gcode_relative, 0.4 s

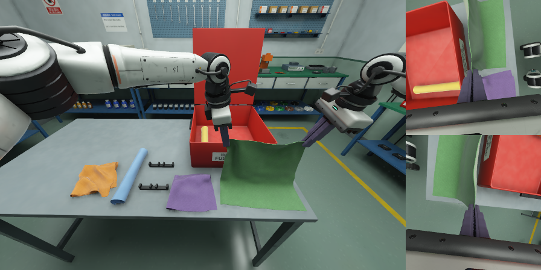R 534 -372 1009, 21 10 -97, 98 -1 21, 2. L 537 -83 1008, 13 -23 -96, -99 1 -14, 2. Base. Head 0 36. Camera 158 0 1317, 81 0 -59, 0 -100 0

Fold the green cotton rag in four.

T1 G91 G1 X3.3 Y-0.5 Z-34.0 A0.0 B0.0 C0.0 S0.0
T2 G91 G1 X9.2 Y0.7 Z-34.0 A4.7 B-0.1 C-0.5 S0.0
